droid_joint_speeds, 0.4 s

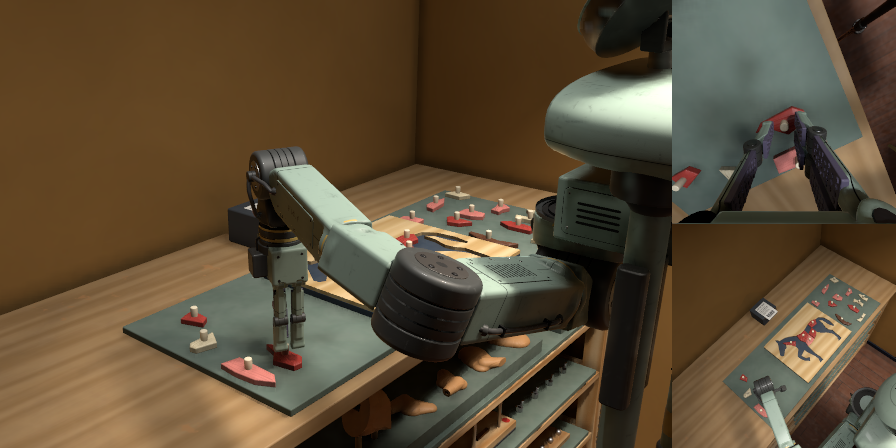R joints -93 103 76 117 71 96 94, 576 219 60, -1 0 -100, -86 51 1, 27. Torso joints 587. Base. Camera -169 979 617, 61 -72 -34, -76 -65 0

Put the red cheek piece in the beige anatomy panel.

[0.00, -0.05, 0.07, 0.04, 0.07, -0.05, -0.01, 0.78, 0.000, 0.000, 0.000, 0.000]
